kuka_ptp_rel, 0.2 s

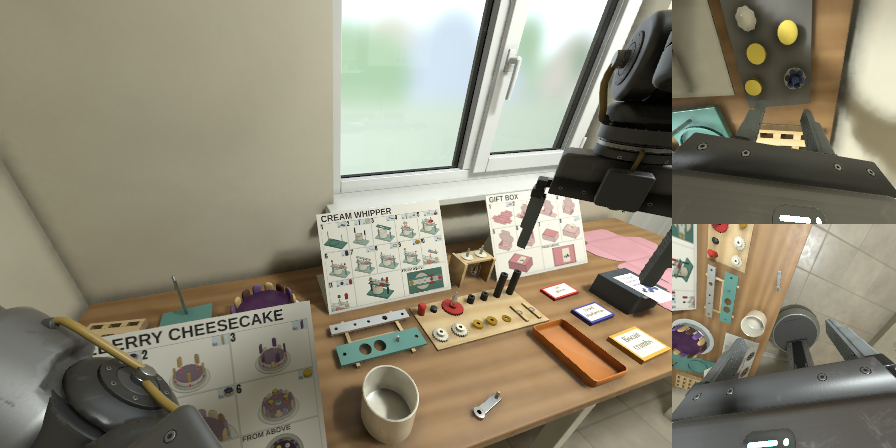R joints 150 -13 -144 73 -28 74 -170, 527 1 1168, 0 0 -100, 0 -100 0, 110. L joints 32 136 -109 115 -18 14 -71, -33 666 837, 0 0 -100, -61 79 -1, 50. Torso joints 634. Base. Camera 120 59 1358, 67 57 -47, 64 -77 0

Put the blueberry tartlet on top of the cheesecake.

R: PTP_REL {A1 -0.14, A2 -0.08, A3 -0.11, A4 -0.20, A5 0.04, A6 0.08, A7 -0.05}
L: PTP_REL {A1 3.75, A2 -2.28, A3 -6.39, A4 -1.25, A5 2.29, A6 -2.64, A7 -2.23}
